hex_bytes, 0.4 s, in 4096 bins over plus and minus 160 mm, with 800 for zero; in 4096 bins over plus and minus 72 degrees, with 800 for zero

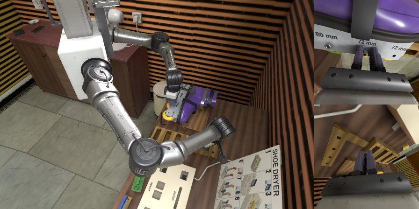R 188 770 479, -26 95 16, -87 -16 -47, 6. L 64 763 754, 0 100 1, -36 1 -93, 20. Base. Camera 878, -2 72 70, 100 3 0

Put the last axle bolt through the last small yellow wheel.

4745A054E7C0681655FFD73C72C800800800800CCF7FD7FD7FE
